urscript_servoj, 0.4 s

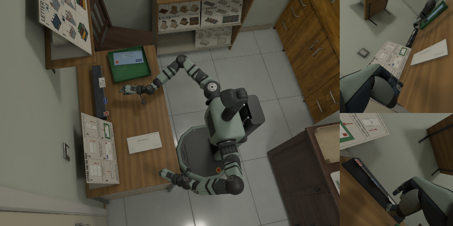R joints 79 67 80 101 -13 48 -95, 644 -371 908, 65 -21 -73, 72 -12 68, 15, tips 13 19 104, 13 57 105, 5 36 62, -8 33 55. L joints 164 38 -14 129 -23 0 -67, 470 227 960, 28 -20 -94, -75 57 -34, 0, tips 18 -37 68, 14 -40 105, 5 -37 62, -8 -33 56. Torso joints 654. Base. Camera 587 471 2589, -13 -35 -93, -98 19 7
servoj([1.3822, 1.1663, 1.3934, 1.7608, -0.2349, 0.8351, -1.6626]) # right
rq_move(207) # right
set_thumb([0.013, 0.019, 0.104]) # right
set_index([0.013, 0.057, 0.105]) # right
set_middle([0.005, 0.036, 0.062]) # right
set_ring([-0.008, 0.033, 0.055]) # right
servoj([2.8646, 0.6556, -0.2480, 2.2459, -0.3931, 0.0018, -1.1661]) # left
rq_move(255) # left
set_thumb([0.018, -0.037, 0.068]) # left
set_index([0.014, -0.040, 0.105]) # left
set_middle([0.005, -0.037, 0.062]) # left
set_ring([-0.008, -0.033, 0.056]) # left
set_torso([0.654])
set_base([0.000, 0.000, 0.0000])

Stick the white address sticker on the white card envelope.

servoj([1.2988, 0.8734, 1.3659, 1.2883, -0.4633, 0.9646, -1.6271]) # right
rq_move(213) # right
set_thumb([0.013, 0.021, 0.104]) # right
set_middle([0.005, 0.037, 0.062]) # right
set_ring([-0.008, 0.034, 0.055]) # right
servoj([2.8635, 0.6570, -0.2491, 2.2471, -0.3941, 0.0031, -1.1689]) # left
set_thumb([0.018, -0.038, 0.067]) # left
set_middle([0.005, -0.036, 0.063]) # left
set_ring([-0.008, -0.033, 0.055]) # left
set_torso([0.655])
